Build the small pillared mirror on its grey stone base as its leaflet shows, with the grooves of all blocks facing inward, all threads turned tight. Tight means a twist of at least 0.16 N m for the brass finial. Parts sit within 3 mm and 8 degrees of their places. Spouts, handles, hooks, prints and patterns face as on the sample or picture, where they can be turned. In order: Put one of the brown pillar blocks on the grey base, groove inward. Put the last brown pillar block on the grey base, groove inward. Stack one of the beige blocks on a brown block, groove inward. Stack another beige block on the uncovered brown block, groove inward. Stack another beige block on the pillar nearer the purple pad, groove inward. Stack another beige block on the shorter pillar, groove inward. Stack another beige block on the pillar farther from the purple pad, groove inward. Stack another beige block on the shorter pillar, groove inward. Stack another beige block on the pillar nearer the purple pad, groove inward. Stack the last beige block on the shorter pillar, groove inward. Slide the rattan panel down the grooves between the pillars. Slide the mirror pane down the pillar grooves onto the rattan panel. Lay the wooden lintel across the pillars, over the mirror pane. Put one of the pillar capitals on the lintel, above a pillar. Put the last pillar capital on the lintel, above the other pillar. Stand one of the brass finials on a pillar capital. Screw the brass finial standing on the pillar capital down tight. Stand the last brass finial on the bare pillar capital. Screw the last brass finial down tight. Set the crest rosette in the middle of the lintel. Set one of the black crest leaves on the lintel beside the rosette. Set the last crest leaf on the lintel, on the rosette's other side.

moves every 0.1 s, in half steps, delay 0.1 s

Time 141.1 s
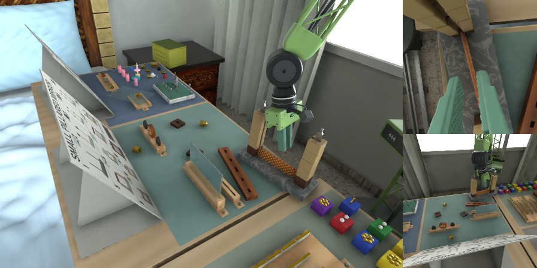C536 R573618397519596480426501433018e624459418

R500436500
R498438500
R492442498
R480450494500500502500
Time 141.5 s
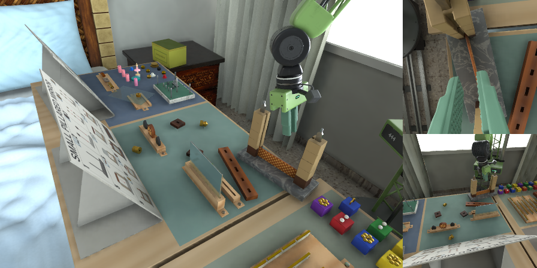C536 R573604397519596480426500433018e633453419

R450472485504502504500
R420496475508506508500
R402520469510508508500
R400528469512510510500
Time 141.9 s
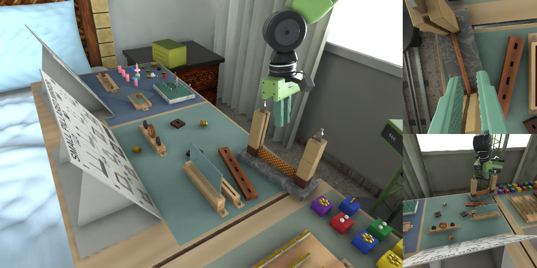C536 R560600393515597483424500435018e628456415

R396532469512510510500
R396532467512510512500
R396532469512510512500
R396532469512510510500
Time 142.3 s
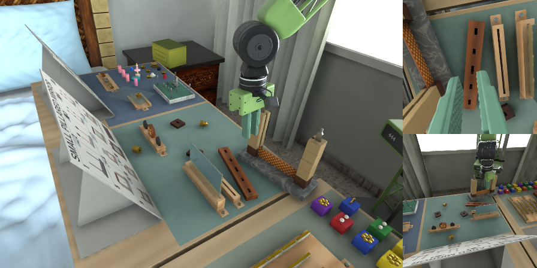C536 R537606387507599492419501441018e615467408

R402528469512508510500
R410524471510508508500
R436516481506506506500
R460512489
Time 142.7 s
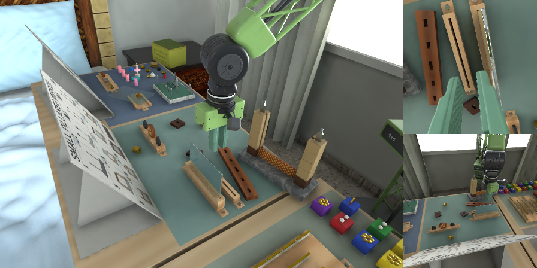C536 R519611381502600499416501446018e606476403

R482502494
hold
hold
hold
